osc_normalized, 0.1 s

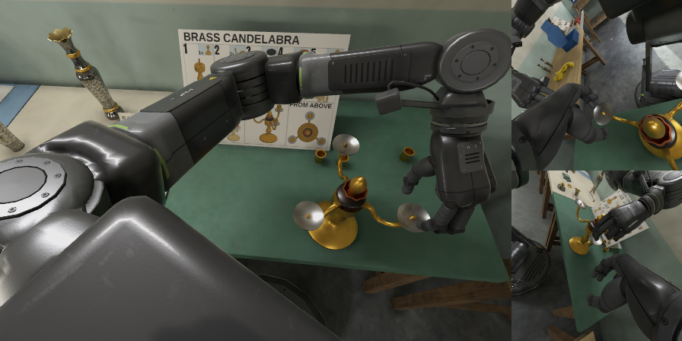R 353 -259 222, 0 0 -100, 21 98 0, 34, tips 14 23 124, 24 71 125, 7 71 125, -10 40 66, -21 39 59. L 357 -77 216, 1 -1 -100, 69 72 0, 47, tips 15 -15 125, 24 -77 125, 6 -78 126, -10 -40 66, -22 -39 60. Base. Head 35 57. Camera 68 38 610, 42 32 -85, 58 -82 -2

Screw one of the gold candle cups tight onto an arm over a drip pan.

[0.000, 0.000, 0.000, 0.000, 0.000, 0.000, 0.30, 0.000, 0.000, 0.000, 0.000, 0.000, 0.000, 0.000, 0.000, 0.000, 0.000, 0.000, 0.000, 0.000, 0.000, 0.000, 0.107, 0.071, 0.038, -0.005, 0.004, 0.130, 0.13, 0.000, 0.010, -0.003, 0.000, 0.000, 0.000, 0.000, 0.000, 0.000, 0.000, 0.000, 0.000, 0.000, 0.000, 0.000, 0.000, 0.000, 0.000, 0.000, 0.000]
